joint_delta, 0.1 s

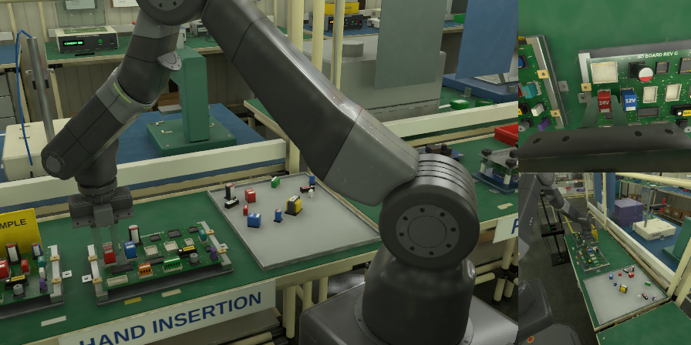R joints -38 57 74 0 49 48, 550 306 51, 0 0 -100, -17 -99 0, 19. Torso joints 496. Camera -296 487 588, 77 -48 -42, -53 -84 -1

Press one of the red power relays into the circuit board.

R500496500499505501481 T501
